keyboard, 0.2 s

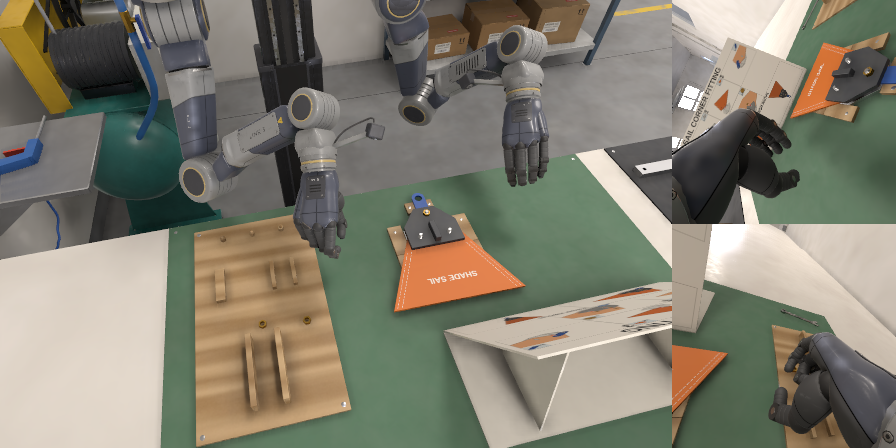R -14 609 432, 21 95 -22, -19 -18 -97, 12, tips 18 28 106, 17 66 108, 7 43 74, -10 40 66, -21 39 60. L 335 603 595, 25 93 -29, 33 20 92, 30, tips 15 -24 125, 21 -69 126, 4 -69 125, -12 -70 122, -27 -72 109. Base. Camera 699, -3 78 62, 100 3 0

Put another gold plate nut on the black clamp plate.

R> a28 f1 s22 i5 e15 l2 L> x1
